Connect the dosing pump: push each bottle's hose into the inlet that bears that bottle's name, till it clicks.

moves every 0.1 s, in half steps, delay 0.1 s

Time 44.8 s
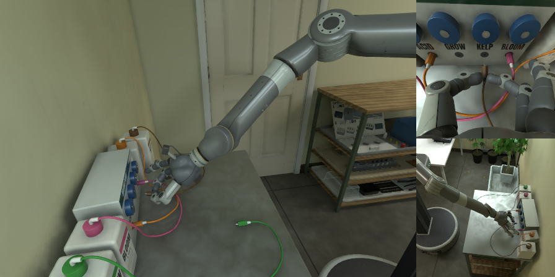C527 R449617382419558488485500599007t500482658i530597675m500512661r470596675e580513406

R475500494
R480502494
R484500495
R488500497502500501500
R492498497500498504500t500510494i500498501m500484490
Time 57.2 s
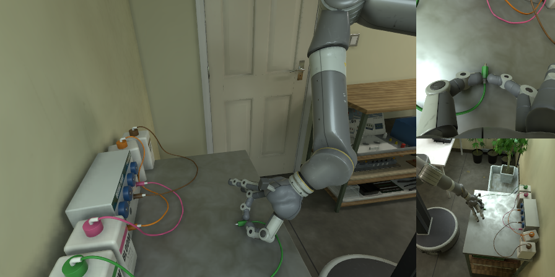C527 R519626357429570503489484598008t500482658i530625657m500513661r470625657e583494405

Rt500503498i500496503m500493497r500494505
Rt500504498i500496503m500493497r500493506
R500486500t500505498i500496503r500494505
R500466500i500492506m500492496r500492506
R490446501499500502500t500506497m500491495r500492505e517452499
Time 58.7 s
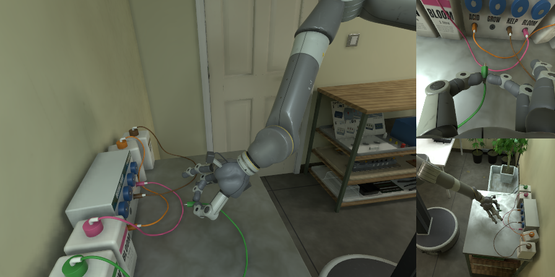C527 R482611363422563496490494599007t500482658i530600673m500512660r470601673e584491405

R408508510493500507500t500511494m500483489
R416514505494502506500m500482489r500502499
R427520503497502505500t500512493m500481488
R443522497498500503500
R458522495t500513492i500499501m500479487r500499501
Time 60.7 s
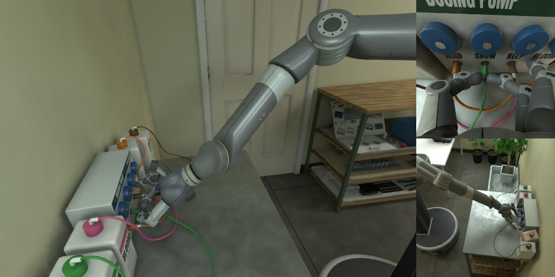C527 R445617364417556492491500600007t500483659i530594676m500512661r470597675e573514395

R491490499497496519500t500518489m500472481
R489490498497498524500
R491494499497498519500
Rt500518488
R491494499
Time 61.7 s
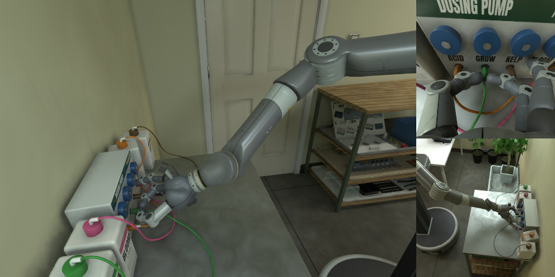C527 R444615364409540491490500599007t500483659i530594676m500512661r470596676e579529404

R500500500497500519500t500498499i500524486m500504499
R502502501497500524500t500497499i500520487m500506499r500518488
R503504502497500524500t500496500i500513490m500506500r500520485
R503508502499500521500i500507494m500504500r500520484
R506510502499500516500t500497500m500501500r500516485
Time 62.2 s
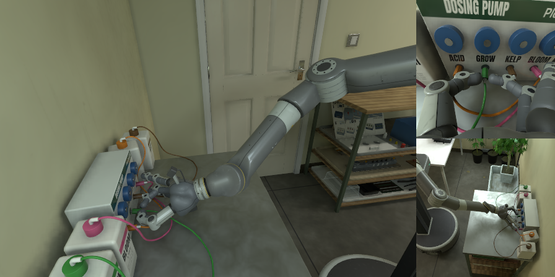C527 R444616364404524490490500600013t500481658i530621660m500517660r470617663e585544407

R506508499r500510489
Rr500506494
Rt500499500
Rm500500501r500504496
Rr500500499
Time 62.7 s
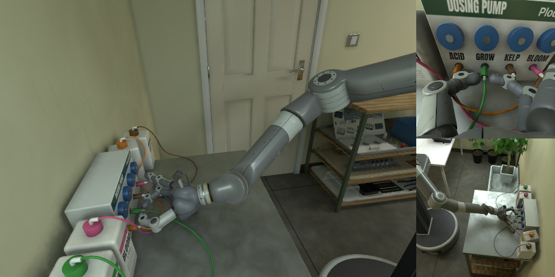C527 R445617364402518491490500600016t500479657i530625657m500518660r470631650e587550407

Rt500505501m500495501r500495505
Rm500495500r500493507
Rm500494499
Rt500504500m500494500
Rt500501500m500498500
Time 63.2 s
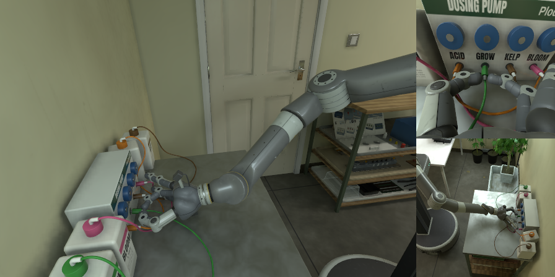C527 R445617364402518490490500600008t500482658i530625657m500513660r470623658e587550407

Rt500505497i500499501m500491495r500500499
Rt500512493i500495504m500481488r500497502
Rt500518488i500492507m500473480r500494505
R497498501i500492507r500493505
R496492500i500492506m500472480r500494504
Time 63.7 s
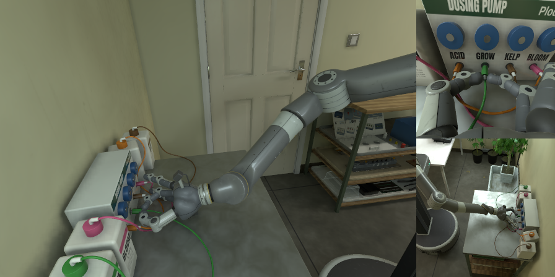C527 R445617364402518490490500600007t500483659i530620661m500513661r470617664e587550407

R491488499i500492506r500495503
R483488496t500518488i500492505r500498501
R477492492i500492505
R472496489502502501500
R470498488502504501500i500493504m500472481r500503498
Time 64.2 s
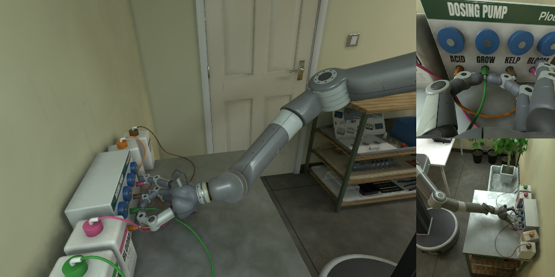C527 R444616364402518491491500600007t500483659i530607670m500513661r470605672e586549406

R468496487
R465496487499502502500i500495503
Rt500517490i500496502
R478496490
hold
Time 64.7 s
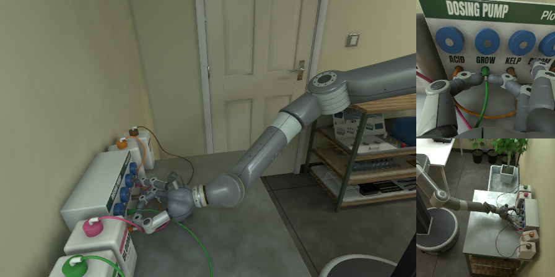C527 R442616363402518494494500600008t500484657i530600675m500515660r470606671e584550403

R477496492i500498501
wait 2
R486498496
R497498498
R503500499
R506500499
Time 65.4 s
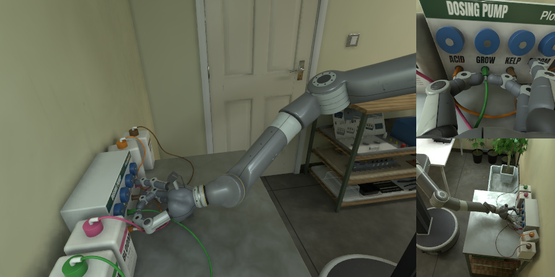C527 R442616363402518494494500600007t500484658i530597676m500514660r470606671e584550404

R506502499
hold
R503502499
hold
R501502498t500518488m500472480r500504497
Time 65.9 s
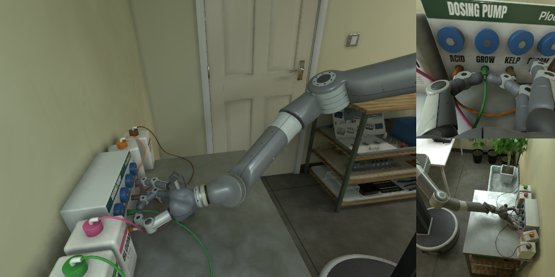C527 R443616363402517493493500600006t500483659i530597676m500513661r470605672e585550404

Rt500512492i500506496m500480486r500505496
R501500498t500501497i500519488m500496494r500514490
R500500500t500493498i500521487m500509498r500513490
R503498499t500491499i500519487m500511499r500520484
R513490501502500494500t500490500i500512490m500512501r500514488
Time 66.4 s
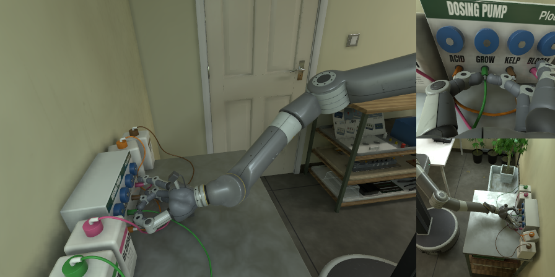C527 R442616363402517493493500600008t500482658i530613667m500513659r470613667e585550404

R526480505501500487500t500492500r500512489
R539472506502500482500t500495500i500505496r500507493
R548466507502500478500t500500501m500499500r500505495
R557464508505498474500t500502501
R562460507504498472500r500498502
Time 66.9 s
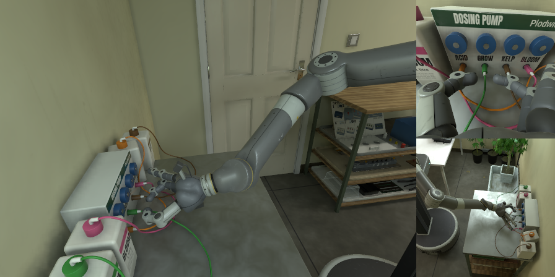C527 R451610364405530493493500600029t500472657i530623659m500525660r470628653e586536413

R564460508502498471500r500496504
R565458506503496469500
R564458508503496469500r500497503
R561460508502498471500
R548468507502498478500r500499501
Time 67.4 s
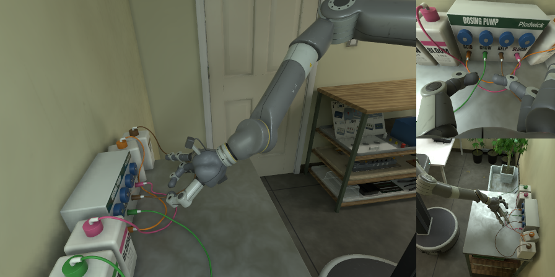C527 R469600366416554492490500600026t500474658i530625657m500523660r470626656e589500415

R531476503504498483500
R514490500
R503496499500500496500
hold
hold
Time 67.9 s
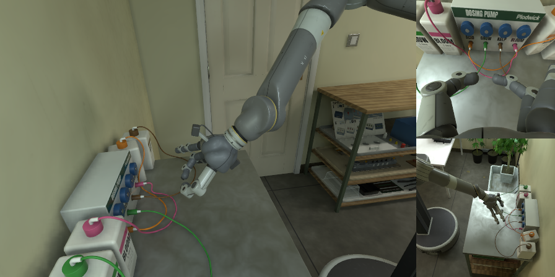C527 R477595367424564492490500599025t500474658i530625657m500523660r470625657e591482410

hold
hold
hold
hold
hold
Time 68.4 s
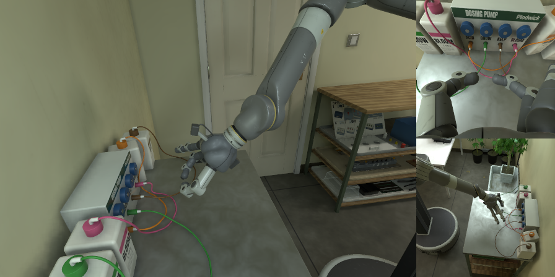C527 R477595367424564492490500599025t500474658i530625657m500523660r470625657e591482409

hold
hold
hold
hold
hold
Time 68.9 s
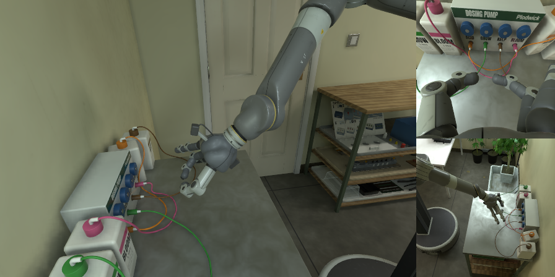C527 R477595367424564492490500599025t500474658i530625657m500523660r470625657e591482409

done
